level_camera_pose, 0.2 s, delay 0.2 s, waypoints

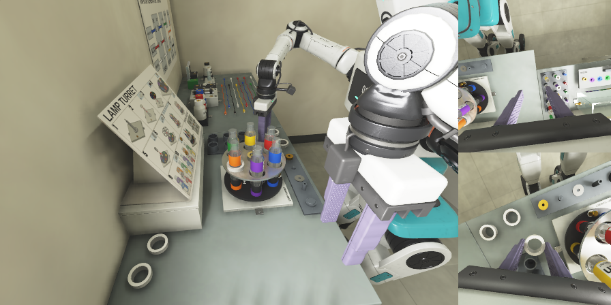R 117 462 754, 0 100 0, -43 0 -90, 53. L 154 301 198, 0 100 0, 8 0 -100, 60. Base. Camera 547, -3 58 81, 100 5 0
R529616439500600500457500410053 L538575299500600500508500400060 B500500500

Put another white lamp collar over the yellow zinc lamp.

R525592431500600501458501409043 L538575300
